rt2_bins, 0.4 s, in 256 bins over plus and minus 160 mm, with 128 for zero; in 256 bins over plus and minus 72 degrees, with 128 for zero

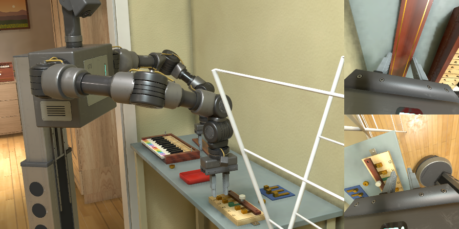R 616 -204 107, 0 0 -100, -84 -54 0, 30. L 440 574 17, 0 -1 -100, -89 -45 0, 51. Base. Camera 817 -1540 677, -25 94 -22, 97 24 -5

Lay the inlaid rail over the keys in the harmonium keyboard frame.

0 128 128 128 128 128 128 186 111 127 169 128 128 130 159 128 128 128
